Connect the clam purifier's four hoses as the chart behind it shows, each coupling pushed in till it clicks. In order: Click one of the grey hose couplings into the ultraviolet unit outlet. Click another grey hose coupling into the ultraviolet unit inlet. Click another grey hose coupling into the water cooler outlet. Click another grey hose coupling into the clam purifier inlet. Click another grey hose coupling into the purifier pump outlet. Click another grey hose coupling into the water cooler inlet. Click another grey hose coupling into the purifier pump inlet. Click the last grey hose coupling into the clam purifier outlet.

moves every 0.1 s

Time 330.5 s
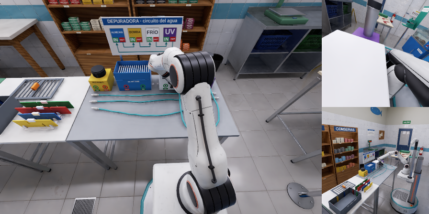C552 R527662421506596527598499481001t517551653i526582656m509564589r486561580l469559572e515554318 E498552

R501497502500492500500t509516493i504482491r500501499l500501499
R501497500499490500500t508512495i502486493m500501499r500501498
R501498499499490500500t506508497i499490495
R501498497499490500500t505506497i498492496
R501499494499491500500t505506498i501493497r499500500
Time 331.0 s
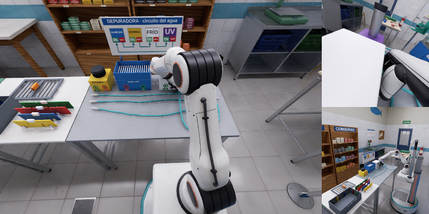C552 R527662419502596528600499496003t520549654i526582656m509565588r486562578l468560571e517549312 E498552

R501499495499494500500t503505498i501495498m500499501
Rl501499501
Rt500505498i500496498
Rm500500501r500500501
R501499499500500500500t500504498r500499501l501500501
Rm500500502r500499501
Rr500499501l501499501
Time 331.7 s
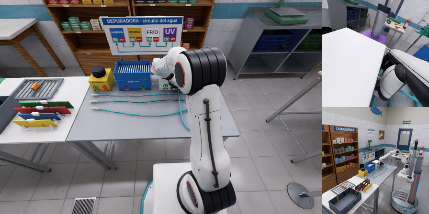C552 R527662419500596527600499503005t523547655i526582657m509564590r485561580l469559572e517548311 E498552

Rr500500501l501499501
R501499499
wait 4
Rt500502499i500498499
Rt500499500i500501500
hold
Rt500498500i500502500
Rt500498500i500502500r501500500l499500500
Rt500497500i499503500
Rt501493500i499509500m500499506r501497504l500498504
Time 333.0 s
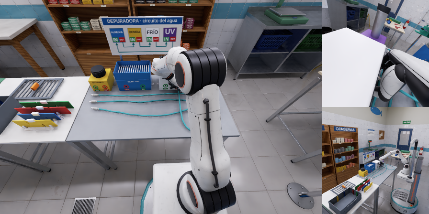C552 R527662419500596527600499503010t523543655i525586657m509564591r487560581l468558573e517548311 E498552

Rt501496500m500498510r500496505l501499505
Rm500498511r499498509l501499503
Rm500499508l502498504
Rr499501505l502498505
Rm500500503r500500503
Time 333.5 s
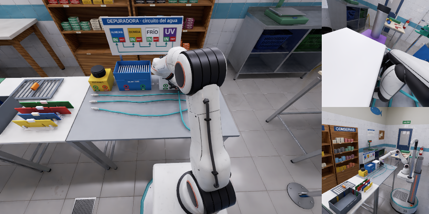C552 R527662419500596527600499503016t524540655i524593657m509561604r486557591l470555580e517548311 E498552

Rr500500503
Rl500500502
hold
Rl500501502
hold
R500498498
R500495495
R498491492
